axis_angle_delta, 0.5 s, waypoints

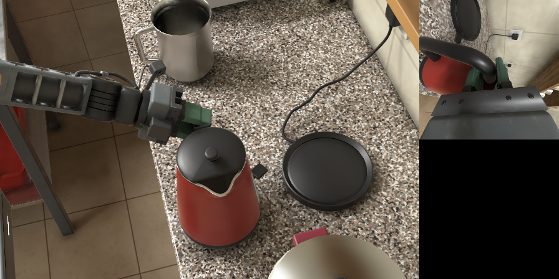R 591 112 208, 88 -27 -40, 42 3 91, 27. Camera 509 -594 1121, 8 59 -80, 97 -23 -8

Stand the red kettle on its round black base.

position: 10.1 2.3 4.5; rotation: -0.20 -0.08 0.98 9.9; gripper: 0.0
